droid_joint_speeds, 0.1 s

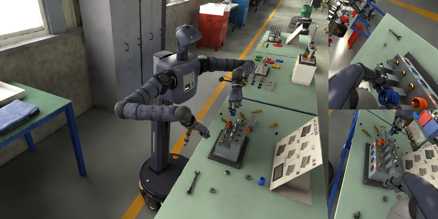R joints 64 84 -52 104 122 -82 -58, 420 -370 1089, 0 0 -100, 21 98 0, 96, tips 15 -12 123, 21 106 124, 4 106 125, -13 107 122, -28 104 102. L joints 88 41 -79 125 78 -64 5, 439 33 1081, 23 6 -97, -23 97 0, 24, tips 15 -28 125, 24 -67 126, 6 -66 126, -10 -42 56, -22 -42 51. Torso joints 729. Base. Camera 883 -1178 1823, -54 66 -53, 76 65 3

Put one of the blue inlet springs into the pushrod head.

[0.01, -0.02, 0.00, 0.02, -0.02, 0.00, 0.04, 0.00, 0.000, 0.000, 0.000, 0.000, 0.000, 0.000, 0.000, 0.000, 0.000, 0.000, 0.000, 0.000, 0.000, 0.000, 0.000, -0.21, -0.32, -0.17, -0.12, -0.44, 0.09, 0.22, 0.91, 0.000, 0.000, 0.000, 0.000, 0.000, 0.000, 0.000, 0.000, 0.000, 0.000, 0.000, 0.000, 0.000, 0.000, 0.000, 0.001, 0.000, 0.000, 0.00]
